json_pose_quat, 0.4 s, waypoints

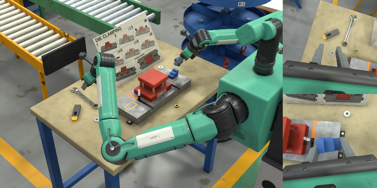R 601 -202 148, 56 14 -81, 25 -97 0, 52. L 695 359 245, 57 6 -82, 10 -99 0, 32. Base. Camera -400 1186 1245, 53 -58 -62, -74 -67 -1
{"right": {"position": [0.601, -0.202, 0.148], "rotation": [0.037, -0.944, -0.122, -0.303], "gripper": 0.052}, "left": {"position": [0.695, 0.359, 0.245], "rotation": [0.017, -0.952, -0.050, -0.301], "gripper": 0.032}, "base": [0.000, 0.000, 0.000]}

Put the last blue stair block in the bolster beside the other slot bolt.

{"right": {"position": [0.607, -0.069, 0.199], "rotation": [0.028, -0.947, -0.082, -0.308], "gripper": 0.042}, "left": {"rotation": [0.016, -0.952, -0.050, -0.301]}}
